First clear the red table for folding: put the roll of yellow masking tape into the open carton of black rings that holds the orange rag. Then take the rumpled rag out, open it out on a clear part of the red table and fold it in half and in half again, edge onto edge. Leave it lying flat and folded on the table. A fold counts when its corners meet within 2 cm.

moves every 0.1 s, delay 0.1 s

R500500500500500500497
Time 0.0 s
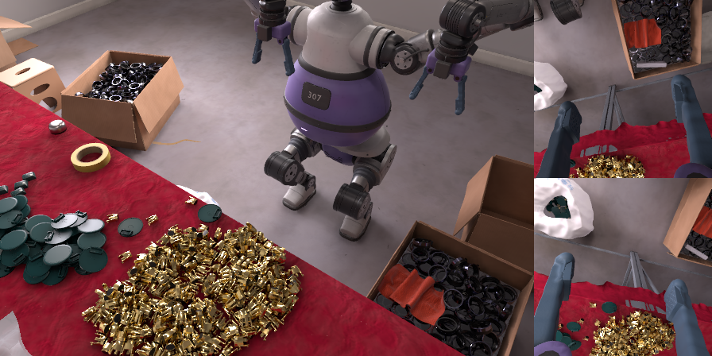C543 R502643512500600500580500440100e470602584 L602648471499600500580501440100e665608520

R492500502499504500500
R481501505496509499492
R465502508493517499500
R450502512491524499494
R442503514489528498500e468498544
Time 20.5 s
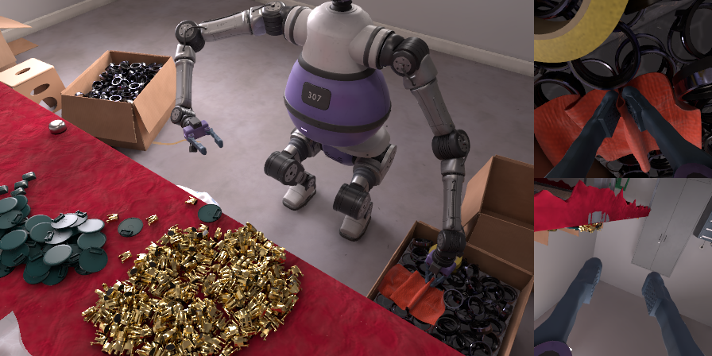C543 R452721522557500418582500557048e425675633 L639827457492599493568500427002e651724525

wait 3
L499495500
L497489501
L496484501
L494479501499500501500
L492473501
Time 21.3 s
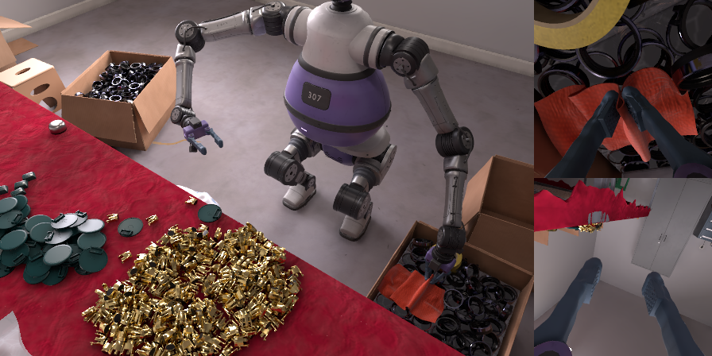C543 R452721522557500418582500557048e425675633 L637818457492599492568500427002e656722528

L490468502499500501500
L488462502499500502500
L484458502499501503500
L481453501498501503500
L477448500498502503500e514486505
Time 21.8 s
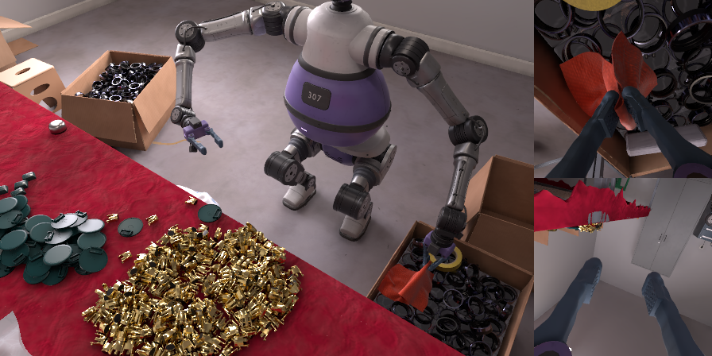C543 R452721522557500418582500557048e425675633 L630798458488599489568500426002e667714532

L474447499498502504500
L472447499498503504500
L469448498497503504500
L466448497497503505500
L464448496497504506500
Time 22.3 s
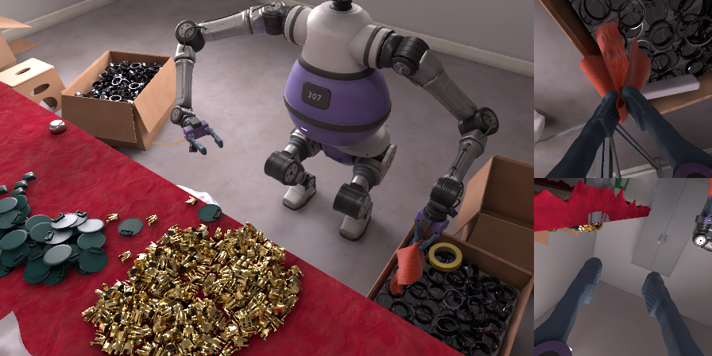C543 R452721522557500418582500557048e425675632 L614768457481597484564500423002e671708531

L462449496497505506500
L461449495497505506500
L460449495496505506500
L459450496496506506500
L459451497496506506500
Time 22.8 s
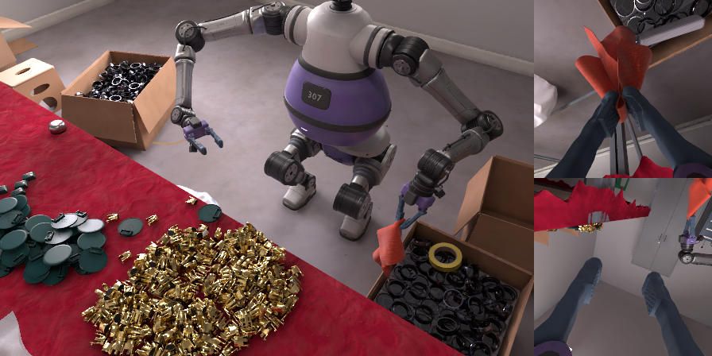C543 R452721522557500418582500557048e425675632 L592739455469593480556501417002e668704518

L458452499497506507500
L457453501497506507500e480497471
L457455505497507507500
L455458508497508508500
L454460512497508508500
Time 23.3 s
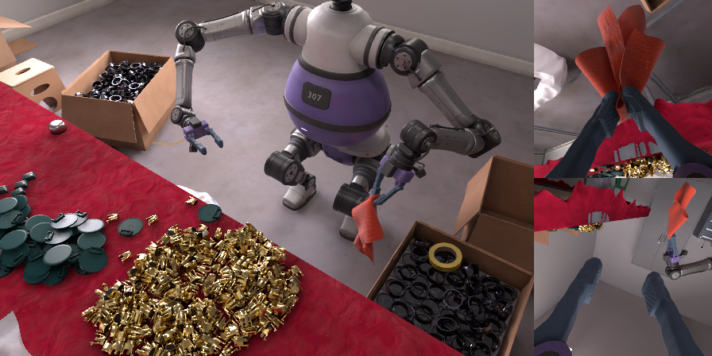C543 R452721522557500418582500557048e425675632 L565711457454586479543501410002e656701502

L453462515498508508500
L452464519498509509500
L451465522498510509500e457506481
L451467525498511509500e454506483
L450469527498511509500
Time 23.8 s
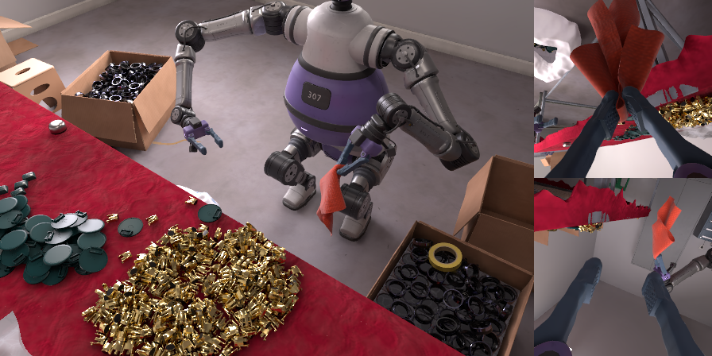C543 R452721522557500418582500557048e425675632 L541694468439578485527503404002e634703489

L449470529499511509500
L449470530499511509500
L452471529498511509500
L455473527498510509500
L459476524499509508500
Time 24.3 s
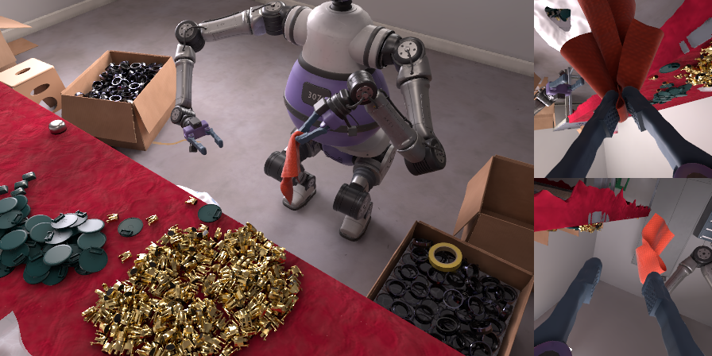C543 R452721522557500418582500557048e425675633 L514677484426567496507502400002e608701483

L464479522499508507500
L469481519499507506500
L474484515499506505500e473497503
L479488512500505504500
L484491509500503503500
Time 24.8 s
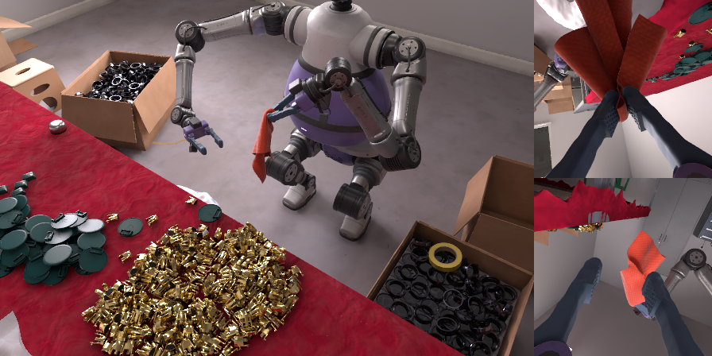C543 R452721522557500418582500557048e425675633 L497668493420559506494501400002e591698484

L490494506500502502500
L494496504
L497498502500501501500
hold
hold
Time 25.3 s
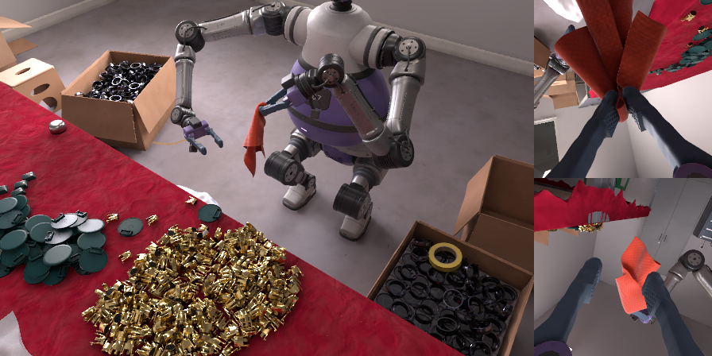C543 R452721522557500418582500557048e425675633 L494666495418557507491500400002e588697484

hold
hold
hold
hold
hold
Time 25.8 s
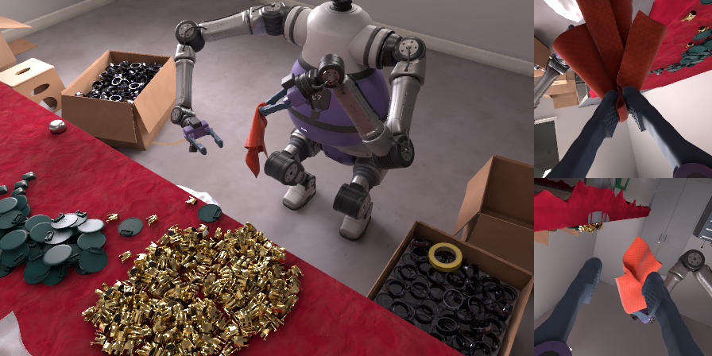C543 R452721522557500418582500557048e425675633 L494666495418557507491500400002e589697484

hold
hold
hold
hold
hold
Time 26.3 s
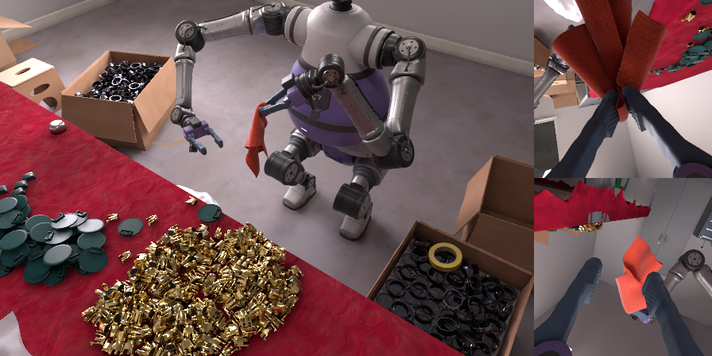C543 R452721522557500418582500557048e425675633 L494666495418557507491500400002e589697484

hold
hold
hold
hold
hold
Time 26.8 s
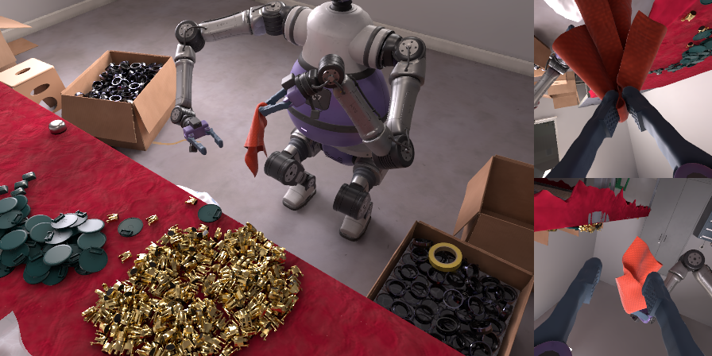C543 R452721522557500418582500557048e425675633 L494666495418557507491500400002e589697484

hold
hold
hold
hold
hold
hold
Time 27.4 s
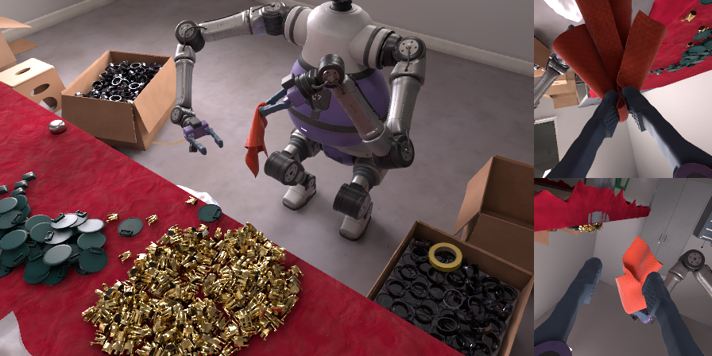C543 R452721522557500418582500557048e425675633 L494666495418557507491500400002e589697484

hold
hold
hold
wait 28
L500500500499501500500
L500500500499503500500
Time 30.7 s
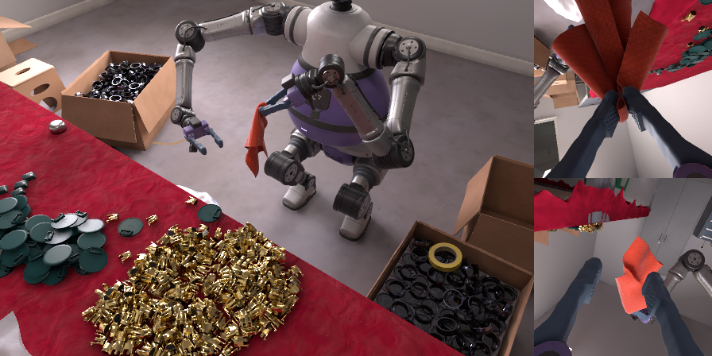C543 R452721522557500418582500557048e425675633 L494666495418557507491500400002e589697484

L500500500498505501500
L500499499497506501500
L501500499497507501500
L501500500497508502500
L500500500496510502500
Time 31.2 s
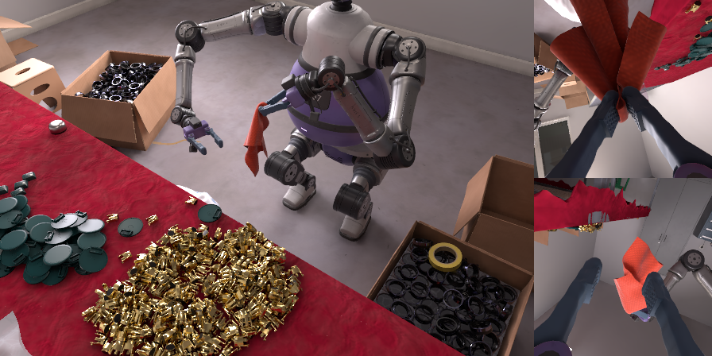C543 R452721522557500418582500557048e425675633 L494666495419557514480495402002e590697484

L500499499495512502500
L500499499495514502500
L500500499494515503500
L501500500493516503500
L501500500492518503500
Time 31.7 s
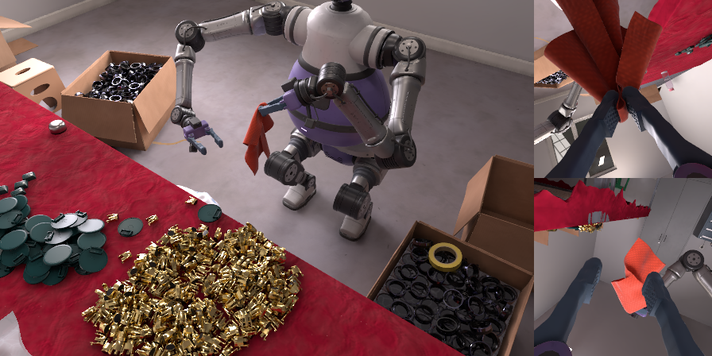C543 R452721522557500418582500557048e425675633 L494666495421555529456484411002e590696483

L501500500492520503500
L501500499492521503500
L501500499491522504500
L501500499490523504500
L501500499491522504500
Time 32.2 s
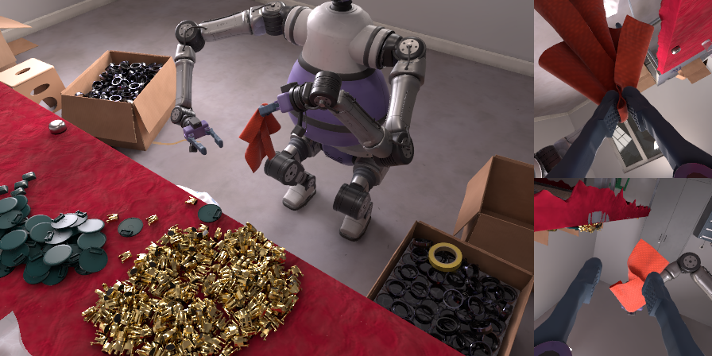C543 R452721522557500418582500557048e425675633 L495666495433556549428467439002e585691482

L502500499491520503500
L502501499492519503500
L501500499493517503500e491485498
L501500499493515503500e496482495
L501500499494514502500e501481494
